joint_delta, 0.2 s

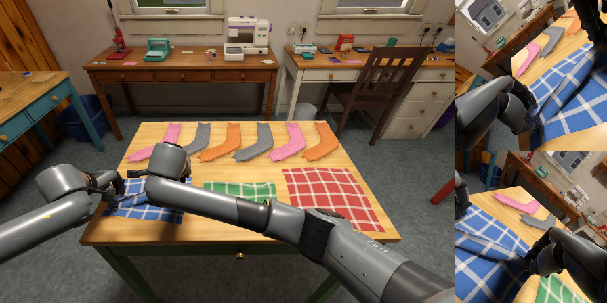R joints 51 9 -59 87 15 -89 73, 579 106 171, -2 0 -100, 100 -3 -2, 0, tips 16 40 124, 24 52 125, 6 51 125, -14 42 56. L joints 21 75 -43 116 36 -50 55, 569 302 142, 2 0 -100, -100 3 -2, 24, tips 17 -27 123, 25 -68 124, 6 -67 124, -13 -40 67. Torso joints 590. Base. Head -5 41. Camera 134 -7 687, 75 -7 -66, -9 -100 0

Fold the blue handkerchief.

Rt502518493i499489496m500493496r500500500 L496492496491489507500501t500500500i500500500m500500500r500500501
